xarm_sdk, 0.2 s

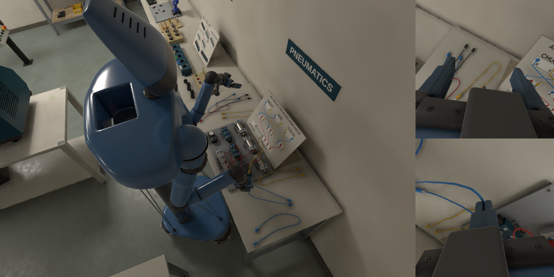R 326 -231 905, 27 -8 -96, -83 49 -27, 3. L 504 371 1137, 72 26 -64, 34 -94 0, 94. Base. Camera 58 -660 2134, 12 56 -82, 94 -34 -10
right.set_servo_cartesian([326.5, -231.4, 905.0, -164.2, 3.7, -119.3])
right.set_gripper_position(28)
left.set_servo_cartesian([503.7, 370.9, 1137.5, -180.0, -50.1, 20.1])
left.set_gripper_position(850)
base.move(0.0, 0.0, 0.0)

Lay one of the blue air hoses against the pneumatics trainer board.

right.set_servo_cartesian([298.7, -214.3, 871.1, -172.8, 1.9, -119.7])
right.set_gripper_position(2)
left.set_servo_cartesian([503.9, 370.8, 1137.4, -179.9, -50.2, 20.1])
base.move(0.1, 0.0, 0.0)
